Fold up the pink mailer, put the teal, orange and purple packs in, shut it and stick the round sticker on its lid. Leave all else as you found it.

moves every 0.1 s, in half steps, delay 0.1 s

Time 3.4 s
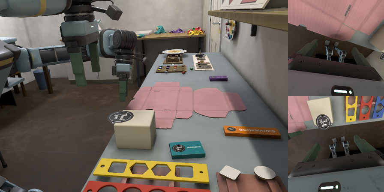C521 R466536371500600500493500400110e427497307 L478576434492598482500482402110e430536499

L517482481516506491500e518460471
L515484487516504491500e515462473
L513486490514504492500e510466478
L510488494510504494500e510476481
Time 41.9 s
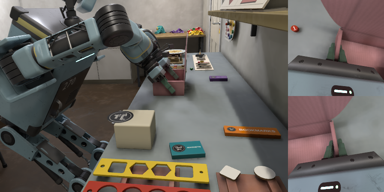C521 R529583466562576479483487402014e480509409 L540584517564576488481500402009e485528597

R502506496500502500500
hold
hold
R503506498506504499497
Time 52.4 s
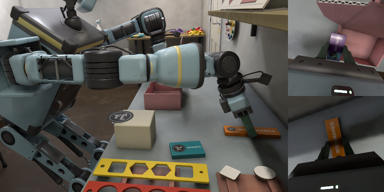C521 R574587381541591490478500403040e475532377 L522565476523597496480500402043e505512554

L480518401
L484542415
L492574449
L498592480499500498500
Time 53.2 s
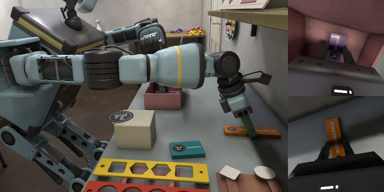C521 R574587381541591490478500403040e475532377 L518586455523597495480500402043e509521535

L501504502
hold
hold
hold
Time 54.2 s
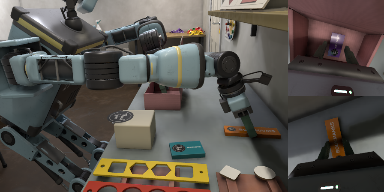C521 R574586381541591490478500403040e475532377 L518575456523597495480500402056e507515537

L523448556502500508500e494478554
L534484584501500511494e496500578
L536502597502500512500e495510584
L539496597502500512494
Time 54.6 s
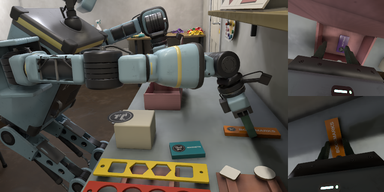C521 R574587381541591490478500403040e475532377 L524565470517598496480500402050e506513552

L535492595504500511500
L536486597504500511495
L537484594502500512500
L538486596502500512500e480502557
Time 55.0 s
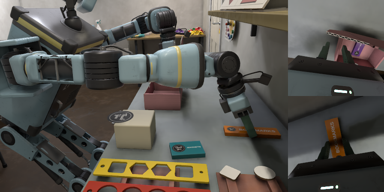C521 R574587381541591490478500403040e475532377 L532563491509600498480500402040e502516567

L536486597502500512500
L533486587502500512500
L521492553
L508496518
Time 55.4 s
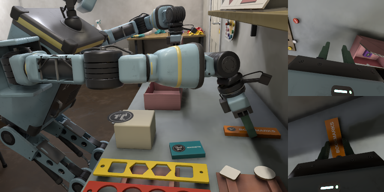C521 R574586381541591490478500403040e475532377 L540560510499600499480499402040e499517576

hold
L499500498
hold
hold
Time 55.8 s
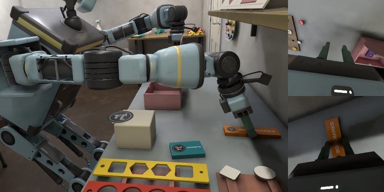C521 R574587381541591490478500403040e475532377 L540560511500600500480500402040e499516576

hold
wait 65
R498494501
R490456503501504502500
R477418508503508501500
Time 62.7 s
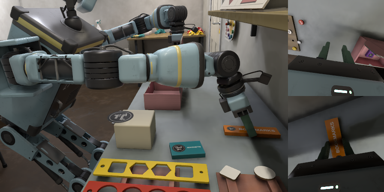C521 R573583381541591490477500403040e474530376 L540560511500600500480500402040e499517576

R449416520504516502500
R421438527503524505500
R407454530503530505500e454446450
R402456535503532505500e457450460
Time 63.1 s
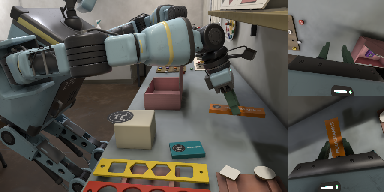C521 R558568386537592486461501408040e466518366 L540560511500600500480500402040e499517576

R399458537504534507500
R399464537504534507500
R397474538501534506500
R396486540500534504500
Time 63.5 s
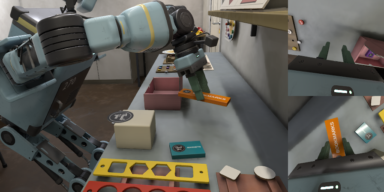C521 R536560394529593479439501421040e458511360 L540560511500600500480500402040e499517576

R396494543502534503500e477478488
R396498548502534503500e484478495
R405502556499536503500e500476512
R424504568499536503500e519478530
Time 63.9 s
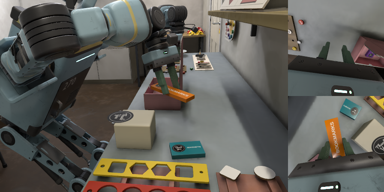C521 R517559402523594473423501436040e454507358 L540560511500600500480500402040e499517576

R460506587499536503500e545478559
R495510601497534502500
R516510608497534502500
R522508607497532499500
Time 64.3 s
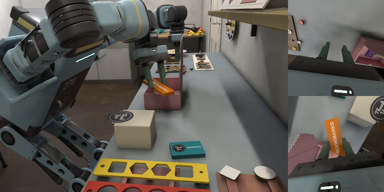C521 R511561424513593465408498462040e467503376 L540560511500600500480500402040e499517576

R523506606496530498500
R522510607496530498500e544500618
R521518606496530498500
R521526598495528496500
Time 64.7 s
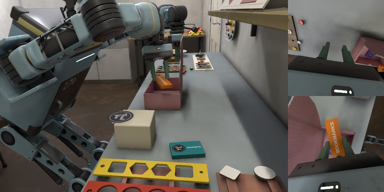C521 R515563445506592461402499482040e475503395 L540560511500600500480500402040e499517576

R515558567496520498500
R507586533499510498500
R503580510
R501552502
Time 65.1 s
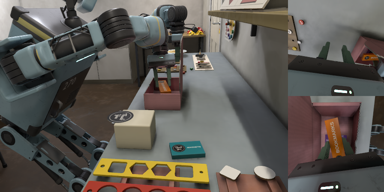C521 R517578457502591458400500495040e481513413 L540560511500600500480500402040e499517576

R500528500
R500514500500500500512
R502506499
hold
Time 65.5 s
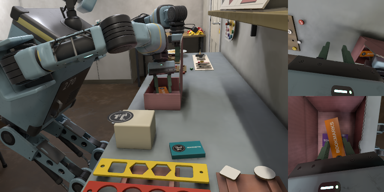C521 R517582457503591458400500494052e482515413 L540560511500600500480500402040e499517576

hold
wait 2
R500494500
R499458498
R498418497500498500500
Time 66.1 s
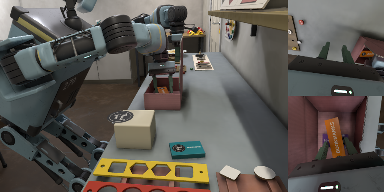C521 R518582457503591458400500494052e482515413 L540560511500600500480500402040e499517576

R492408474503490505500
R488424447506478510500
R484454419508468514500e474468409
R480480403510462517500
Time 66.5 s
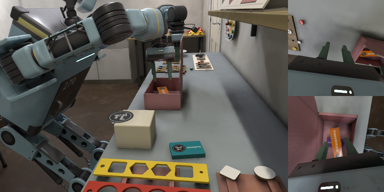C521 R516563450503592461402496483052e477504400 L540560511500600500480500402040e499517576

R479490397512458516500
R479492397512456516500
R478492395512456516500
R478494400511458515500
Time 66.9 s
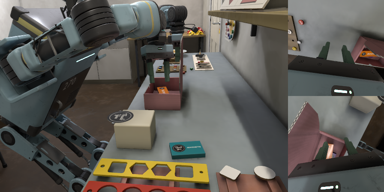C521 R511561427502596470413487452052e468506375 L540560511500600500480500402040e499517576

R487496436507472508500
R496498477
hold
hold
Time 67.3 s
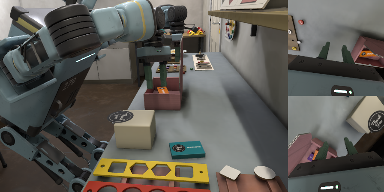C521 R509560416502597475423486437052e463508367 L540560511500600500480500402040e499517576

R499504457506480506523e474506466
R501508412510460510500e449518435
R513518396512454509500
R527528402512454509500
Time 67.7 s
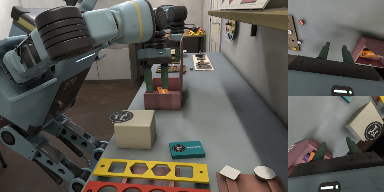C521 R509561404501598480437486424075e455512356 L540560511500600500480500402040e499516576

R534534405512454509500
R535536404513454506500
R533536403512454505500
R534536405511452503500
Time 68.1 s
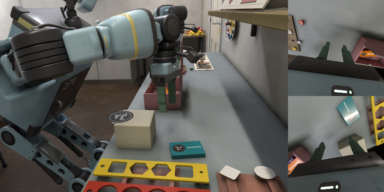C521 R517569383500600491467491406075e449520349 L540560511500600500480500402040e499517576

R535534407513452502500e489524488
R531532413513456502500e497518495
R519520444507472501500
hold
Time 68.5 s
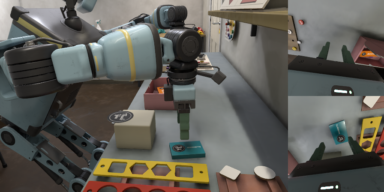C521 R523576364500600501499501400075e448524347 L540560511500600500480500402040e499517576

hold
hold
R500500500
hold
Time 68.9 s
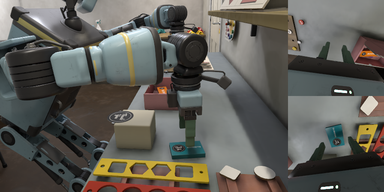C521 R524576363500600501501501400075e448524347 L540560511500600500480500402040e499517576

R501510502498500501494
R504530502
R504548502500500500494
R503552501
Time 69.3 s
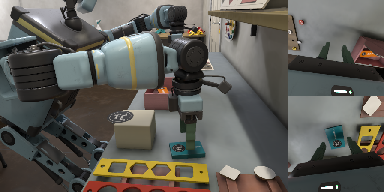C521 R524580364499600500501500400068e449526348 L540560511500600500480500402040e499517576

R500540500499500498494
R500522500
R500506500500500500494
hold
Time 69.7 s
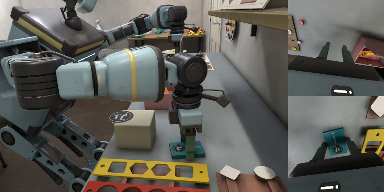C521 R524588364500600500501500400057e449529347 L540560511500600500480500402040e499517576

R501500502500500500494
hold
hold
hold
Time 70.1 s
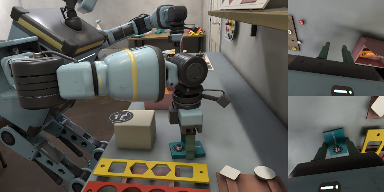C521 R524588364500600500501500400056e449529347 L540560511500600500480500402040e499517576

R498458501
R498416505
R493402525500502500500
R486420549500504500504e502460508
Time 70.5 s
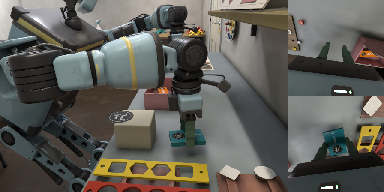C521 R524574366500600500501500400056e449524348 L540560511500600500480500402040e499517576

R481440573500506500500e503462510
R479460588501506502500
R477468593501506502500
R477466593500506500500
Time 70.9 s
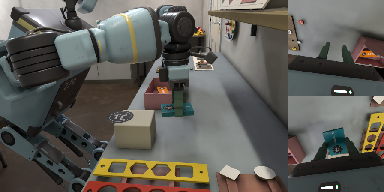C521 R519563384500600500496500400056e450518350 L540560511500600500480500402040e499517576

R475468594500506500500
R476468596501506502500
R479470597503506501500e528472533
R484478597502506499500
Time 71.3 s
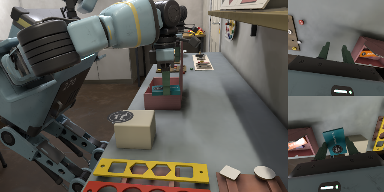C521 R515557402500600499492499400056e454514354 L540560511500600500480500402040e499517576

R493492598500506500500
R503506599501506502500
R512516599501506502500e548494560
R517522599500506500500e545496564
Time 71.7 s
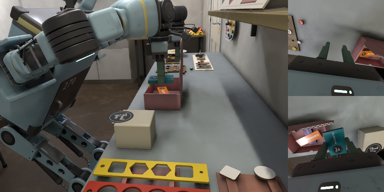C521 R514557426499600500487500401056e465510368 L540560511500600500480500402040e499517576

R517524599502506499500e545502567
R517526599502506499500e543504572
R517528594500506500500
R515536591500506500500
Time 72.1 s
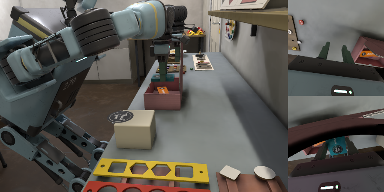C521 R517562445499600500483500402056e472510380 L540560511500600500480500402040e499517576

R511560565
R506578535502502499500
R502570512
R501546502
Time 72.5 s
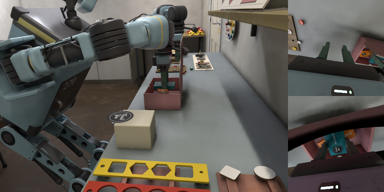C521 R519577457500600500480500402056e479518391 L540560511500600500480500402040e499517576

R500526500
R500512500499500498512
R500504500
R500504500
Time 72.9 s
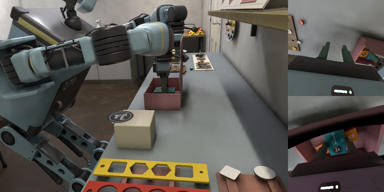C521 R519580457500600500480500402068e479520391 L540560511500600500480500402040e499517576

hold
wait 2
R500494500
R499458498e495470503
R498424492
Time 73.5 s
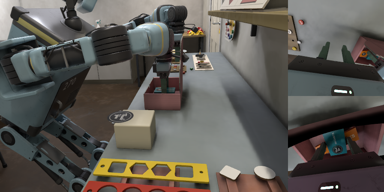C521 R519577457500600500480500402068e479517391 L540560511500600500480500402040e499517576

R487426468
R475450440
R468476419
R466494411500500500494
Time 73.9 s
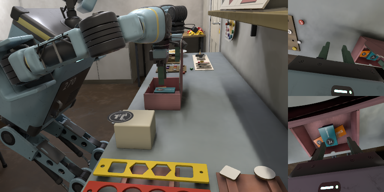C521 R514565446501600500480500402068e473512380 L540560511500600500480500402040e499517576

R469502405
R476500405e451504426
R492494405499500503494e453502437
R510488405e458500450
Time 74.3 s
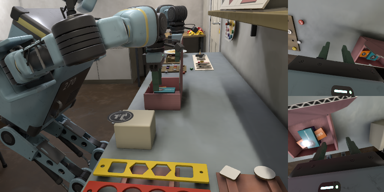C521 R510565425500600500480500402056e463513364 L540560511500600500480500402040e499517576

R521484403500500500494
R523482407
R526480407498500501494
R522482414
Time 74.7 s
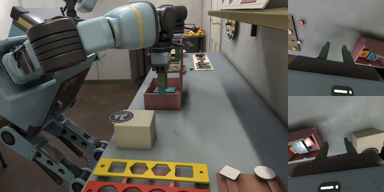C521 R515561404500600500480500402044e456514356 L540560511500600500480500402040e499517576

R515490445500502500496
hold
R500500500
hold
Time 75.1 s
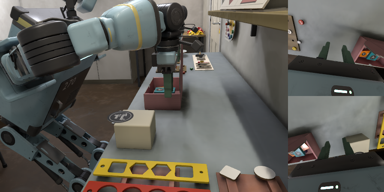C521 R517560397500600500479500402040e454515354 L540560511500600500480500402040e499517576

B499500500
B490501500
B476502501
B464504501
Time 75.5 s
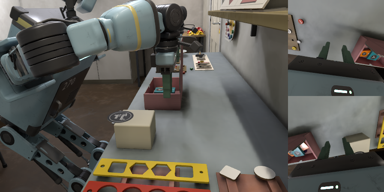C521 R513560399499600500479500402040e449515355 L536560512499600500480500402040e494517577

B461504501
R498498501 B469503500
B486502500
hold
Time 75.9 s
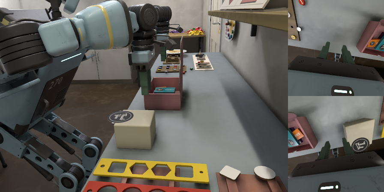C521 R499559403500600500480500402040e438515359 L522559517500600500480500402040e483517581

hold
hold
hold
hold
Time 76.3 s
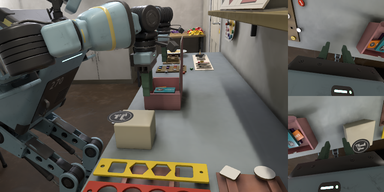C521 R501560403500600500479500402040e438515359 L524560516500600500480500402040e482517581

hold
R515490510504534500500 L508488482496532500500
R525476520510566501500 L513474465491564500500
R530470524511578503500 L516470459489576501500
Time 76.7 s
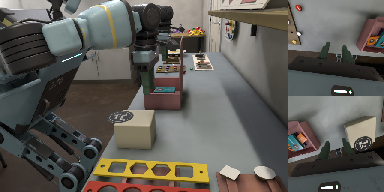C521 R503558405500600502463502407040e439514360 L525558514499600498464498407040e483517580

R532472523509578504500e519480526 L518472460488578500500e513494465
R530472524510578506500e517478525 L517470461488578495500e511492466
R528470525512580505500 L514468460487578494500e511492466
R527468524511580507500 L516470459487578494500
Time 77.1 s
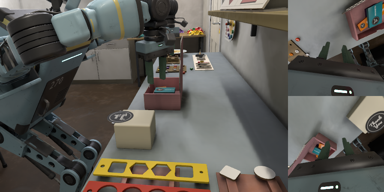C521 R510551411501599511413506451040e444510367 L529550504497599489415492448040e486515571

R527470524512578509500 L518470458487576494500
R533468525512578509500 L523472455486576492500
R542470525511574512500 L531472453487572489500
R557478520508554509500 L546480456491552492500
